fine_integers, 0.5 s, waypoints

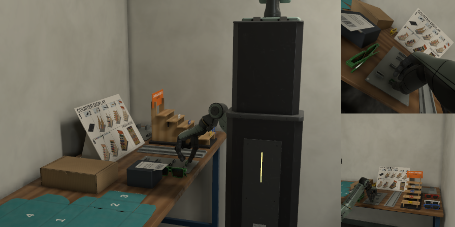R 166 366 43, 0 7 -100, 1 100 7, 14, tips 19 39 149, 31 73 150, 8 73 149, -13 48 80. Base. Camera -1645 -138 656, 93 30 -21, 30 -95 -1
16575,36604,4345,211,31376,1170,1422,1948,3946,14906,3103,7292,15009,844,7263,14945,-1331,4826,7971,0,0,0

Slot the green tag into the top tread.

16622,36555,3158,213,31367,1197,1161,1948,4246,14905,3103,7092,15009,844,7163,15045,-1332,4816,7911,6,0,-4
